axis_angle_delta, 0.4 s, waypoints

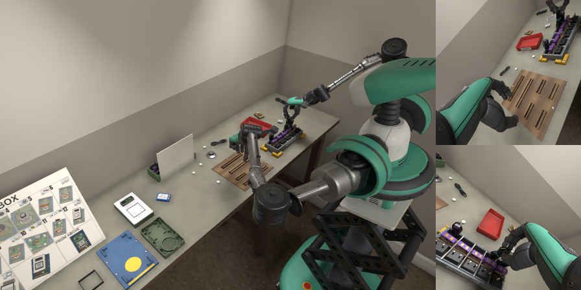R 511 -181 132, 15 -2 -99, 99 2 15, 9, tips 15 34 124, 24 58 125, 6 58 126, -10 42 56, -22 42 51. L 479 218 144, 0 0 -100, -87 50 1, 43, tips 15 -18 124, 24 -75 125, 7 -76 125, -10 -40 66, -21 -40 59. Base. Camera -127 985 964, 55 -56 -62, -72 -70 0

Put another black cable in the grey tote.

right position: -0.1 -0.1 -0.9; rotation: -0.71 -0.51 0.48 0.1; gripper: 0.0; thumb: 0.1 1.2 -0.4; index: -0.1 -0.5 -0.1; middle: 0.0 -0.6 -0.2; ring: 0.0 0.0 0.0; little: 0.0 0.0 0.0
left thumb: 0.0 0.0 0.0; middle: 0.0 0.0 0.0; ring: 0.0 0.0 0.0; little: 0.0 0.0 0.0
